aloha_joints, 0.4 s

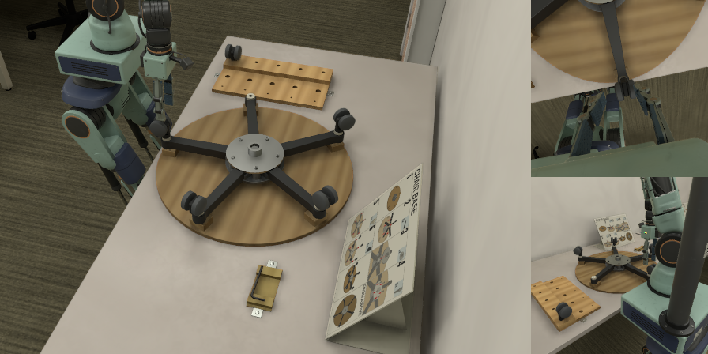R joints -22 21 -68 135 26 41 111, 269 -208 157, -4 -1 -100, 6 -100 1, 63. Torso joints 387. Base. Camera 845 -1361 1116, -17 69 -70, 97 25 1
[-0.386, 0.363, -1.185, 2.358, 0.462, 0.717, 1.941, 0.45, 0.387, 0.000, 0.000, 0.000]

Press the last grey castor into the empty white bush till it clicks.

[-0.821, 0.236, -1.241, 2.414, 0.305, 0.698, 2.079, 0.45, 0.387, 0.000, 0.000, 0.000]
